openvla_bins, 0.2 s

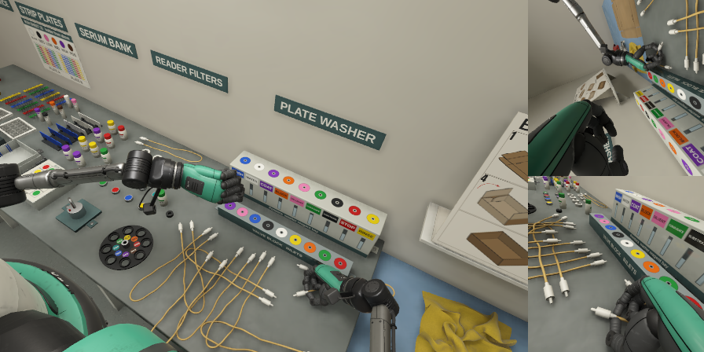R 112 308 778, -46 68 56, -21 -70 68, 0, tips 18 37 106, 19 53 108, 7 44 71, -10 40 63, -21 39 57. L -63 14 708, 65 -20 74, -71 -52 47, 6, tips 17 -32 106, 18 -62 108, 6 -44 74, -10 -40 66, -21 -39 59. Base. Camera 754, 7 -71 -70

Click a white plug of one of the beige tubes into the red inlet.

129 125 125 128 130 126 0 130 138 122 130 120 122 128 128 127 128 128 127 128 129 126 128 128 128 128 128 128 16 128 128 128 128 128 128 128 128 128 128 128 128 128 128 128 128 128 128
